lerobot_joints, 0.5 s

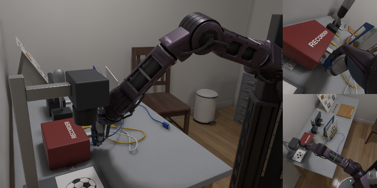R joints -53 131 -44 75 -45 33 -57, 232 -689 47, 10 -14 -99, -79 -61 1, 16, tips 13 25 104, 17 53 106, 4 53 105, -10 47 101, -24 48 92. Torso joints 592. Base. Camera 835 -462 445, -93 -14 -35, -16 99 4
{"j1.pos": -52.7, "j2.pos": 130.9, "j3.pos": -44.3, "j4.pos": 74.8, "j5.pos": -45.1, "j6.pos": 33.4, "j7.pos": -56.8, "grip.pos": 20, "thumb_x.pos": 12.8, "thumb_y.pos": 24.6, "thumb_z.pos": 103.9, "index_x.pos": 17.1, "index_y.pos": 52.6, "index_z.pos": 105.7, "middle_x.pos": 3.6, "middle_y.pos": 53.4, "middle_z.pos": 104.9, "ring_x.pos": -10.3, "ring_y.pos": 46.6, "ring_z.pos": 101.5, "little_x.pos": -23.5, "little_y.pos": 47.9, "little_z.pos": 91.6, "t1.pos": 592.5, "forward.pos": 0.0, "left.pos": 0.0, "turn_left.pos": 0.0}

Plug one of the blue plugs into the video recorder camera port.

{"j1.pos": -53.6, "j2.pos": 129.5, "j3.pos": -42.2, "j4.pos": 71.1, "j5.pos": -44.7, "j6.pos": 35.7, "j7.pos": -58.3, "grip.pos": 2, "thumb_x.pos": 15.3, "thumb_y.pos": 46.4, "thumb_z.pos": 95.9, "index_x.pos": 17.1, "index_y.pos": 38.7, "index_z.pos": 100.6, "middle_x.pos": 3.5, "middle_y.pos": 47.9, "middle_z.pos": 102.9, "ring_x.pos": -10.2, "ring_y.pos": 45.9, "ring_z.pos": 101.4, "little_x.pos": -23.5, "little_y.pos": 47.7, "little_z.pos": 91.6, "t1.pos": 592.5, "forward.pos": 0.0, "left.pos": 0.0, "turn_left.pos": 0.0}
